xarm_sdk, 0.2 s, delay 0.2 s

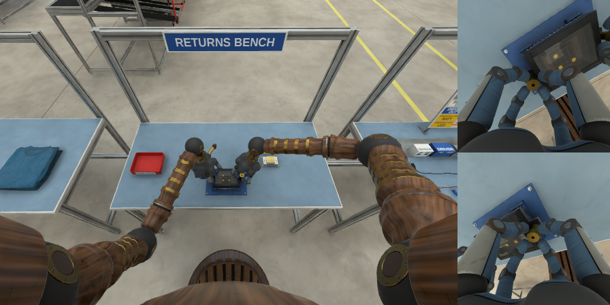R 591 -79 87, 0 18 -98, -97 -25 -4, 33, tips 0 -27 178, 26 0 177, 0 26 178, -27 0 178. L 590 100 87, 0 -17 -99, 26 -95 16, 30, tips 0 26 178, 25 1 177, 1 -24 176, -25 1 178. Base. Camera 109 -1 1024, 56 0 -83, -1 -100 0
right.set_servo_cartesian([591.2, -79.4, 87.0, -177.5, 9.9, -75.3])
right.set_gripper_position(144)
right.move_thumb(0.0, -26.6, 178.2)
right.move_index(25.8, -0.2, 177.3)
right.move_middle(-0.2, 26.0, 177.8)
right.move_ring(-27.0, 0.2, 178.2)
left.set_servo_cartesian([590.3, 99.6, 86.5, 170.7, 2.5, 15.0])
left.set_gripper_position(130)
left.move_thumb(0.0, 25.6, 178.0)
left.move_index(25.0, 0.7, 177.4)
left.move_middle(1.3, -23.9, 176.3)
left.move_ring(-25.0, 1.0, 178.3)
base.move(0.0, 0.0, 0.0)

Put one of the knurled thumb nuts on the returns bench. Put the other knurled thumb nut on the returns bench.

right.set_servo_cartesian([591.8, -79.3, 85.9, -185.2, 8.3, -123.6])
right.set_gripper_position(158)
right.move_thumb(0.0, -27.2, 178.5)
right.move_index(28.1, -0.6, 178.7)
right.move_middle(-0.2, 28.1, 178.5)
right.move_ring(-28.1, 0.3, 179.2)
left.set_servo_cartesian([591.6, 100.3, 86.8, 171.9, -5.2, -32.0])
left.set_gripper_position(157)
left.move_thumb(0.0, 28.2, 179.0)
left.move_index(27.7, -0.3, 179.1)
left.move_middle(-0.4, -28.0, 179.1)
left.move_ring(-27.6, 0.0, 178.3)
base.move(0.1, 0.0, 0.0)
